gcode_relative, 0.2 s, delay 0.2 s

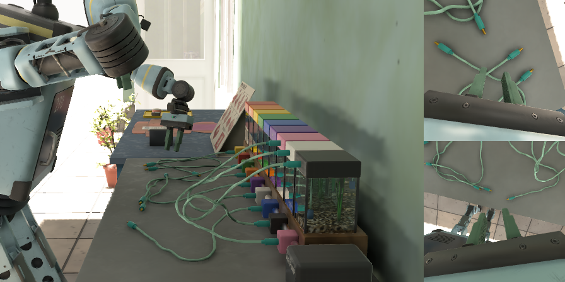R 284 -138 1173, 19 10 -98, 44 -90 -1, 30. L 396 396 900, -20 -29 -94, -82 58 0, 30. Base. Camera 420 -1527 1294, 6 98 -19, 100 -6 1

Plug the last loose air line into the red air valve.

T2 G91 G1 X-22.3 Y-7.0 Z-4.1 A0.0 B-0.1 C-14.0 S30.2
